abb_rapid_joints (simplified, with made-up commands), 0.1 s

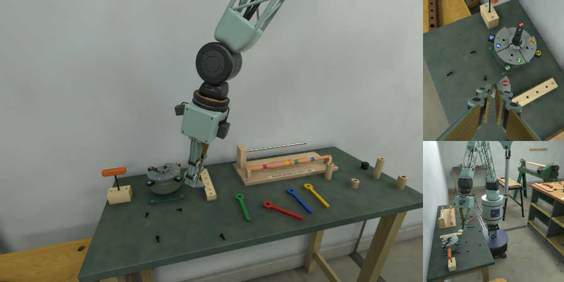R joints 35 29 115 0 20 -1, 660 -433 978, 24 -16 -96, -56 -83 0, 9. Torso joints 75. Base. Camera 699 93 1325, -17 -90 -40, -98 21 -4
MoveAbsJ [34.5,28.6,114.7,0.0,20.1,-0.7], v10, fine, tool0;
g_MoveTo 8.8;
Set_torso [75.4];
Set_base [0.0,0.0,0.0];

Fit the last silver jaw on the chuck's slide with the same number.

MoveAbsJ [35.3,29.2,112.0,0.9,19.6,-20.1], v200, fine, tool0;
g_MoveTo 0.0;
Set_base [-0.1,0.0,0.0];
